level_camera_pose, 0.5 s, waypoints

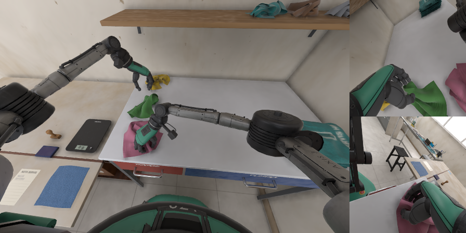R -128 517 245, -2 100 0, -87 -1 -49, 29, tips 15 26 124, 21 70 126, 4 70 125, -12 70 122, -27 72 109. L -162 367 508, -9 100 -4, -94 -10 -34, 32, tips 15 -23 124, 21 -70 125, 4 -70 125, -12 -71 122, -28 -73 110. Base. Head 6 46. Camera 1353, -1 76 65, 100 1 0
R468629311498600500413499451029t500500500i500500500m500500500r500500500l500500500 L459592377491600496406490466032t500500500i500500500m500500500r500500500l500500500 B500500500 E500500

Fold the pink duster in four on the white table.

R468630311498600500413499451000t503526492i500484496m501492498r500493500l500493500
